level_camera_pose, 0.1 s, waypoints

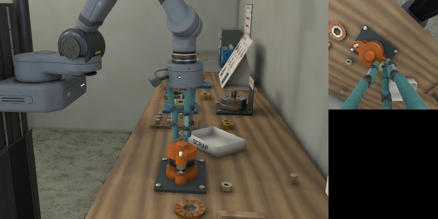R 52 341 937, 0 100 0, -96 0 28, 27. Base. Camera 1295, 0 28 96, 100 0 0
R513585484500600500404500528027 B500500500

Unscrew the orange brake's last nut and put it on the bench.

R514584484500600500412500453000
